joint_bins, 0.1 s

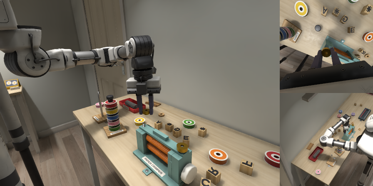R joints -23 86 85 126 91 96 -144, 542 -251 154, 1 -1 -100, 67 -75 1, 27. Torso joints 679. Base. Camera 252 -650 389, 53 79 -32, 81 -58 -8

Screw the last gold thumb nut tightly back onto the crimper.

129 127 129 130 129 127 121 0 128 128 128 128
